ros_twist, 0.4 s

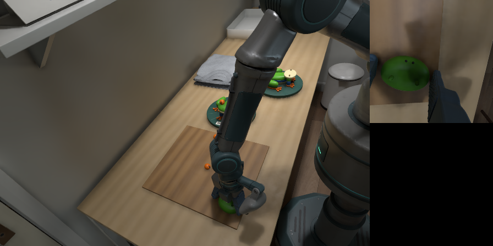R 398 315 26, -12 5 -99, -91 39 13, 80. Base. Camera 302 673 748, 38 -65 -66, -92 -35 -18

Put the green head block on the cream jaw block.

twist: {linear: {x: 0.001, y: 0.001, z: -0.015}, angular: {x: 0.00, y: 0.00, z: 0.00}}
gripper: {position: 0.068}
cmd_vel: {linear: {x: 0.000, y: 0.000}, angular: {z: 0.000}}
